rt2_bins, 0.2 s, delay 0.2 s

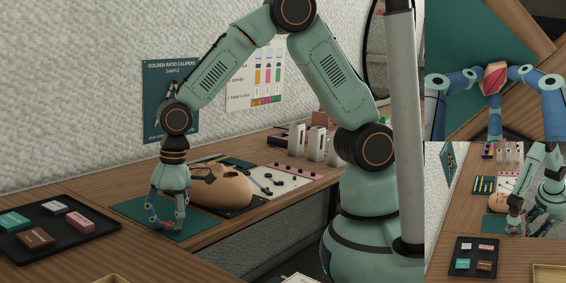R 412 169 14, 3 5 -100, 38 92 6, 34, tips 0 -25 147, 22 12 147, -22 12 147. Camera 178 1095 466, 14 -96 -26, -99 -16 3

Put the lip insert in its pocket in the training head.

0 128 128 128 128 128 128 225 128 130 127 126 127 127 130 127 127
